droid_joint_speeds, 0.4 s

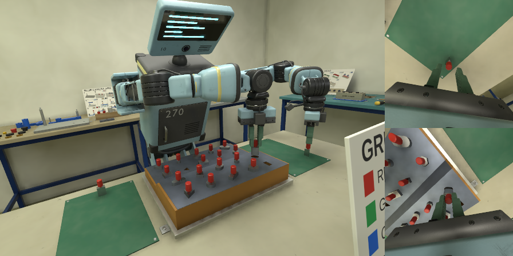R joints 121 -2 -92 70 -83 90 -79, 511 75 122, -1 1 -100, 48 88 0, 15. L joints 128 55 -111 93 -83 80 -113, 529 353 74, 0 0 -100, -51 86 0, 34. Torso joints 424. Base. Camera 965 -391 378, -86 43 -29, 47 88 -7

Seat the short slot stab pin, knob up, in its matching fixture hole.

[-0.03, 0.00, -0.02, 0.01, -0.03, -0.03, 0.01, 0.90, -0.04, -0.01, -0.01, -0.01, -0.02, -0.04, 0.00, 0.69, 0.000, 0.000, 0.000, 0.000]
